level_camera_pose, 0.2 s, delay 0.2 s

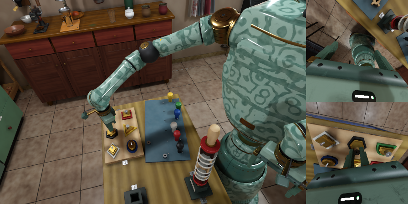R -260 738 573, 0 100 0, -58 0 81, 17. L 325 590 242, -3 100 -2, -63 0 78, 110. Base. Camera 810, -4 70 71, 100 6 0
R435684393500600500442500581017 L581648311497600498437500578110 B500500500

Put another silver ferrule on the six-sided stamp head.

R435686393500600500442500581000
